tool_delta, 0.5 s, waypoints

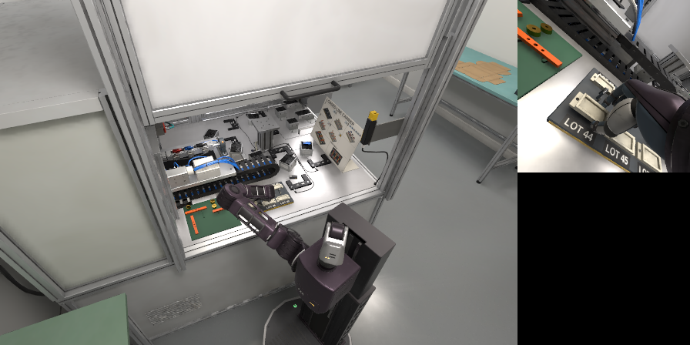R -12 1206 1023, -5 100 -3, -36 1 93, 14, tips 14 21 105, 14 58 105, 5 37 53, -9 36 47, -18 35 43. Base. Camera 1252, 0 69 72, 100 0 0

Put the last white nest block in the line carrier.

R498500510498497501486t501514496i502485496m500500500r500499500l500500500 B500500500
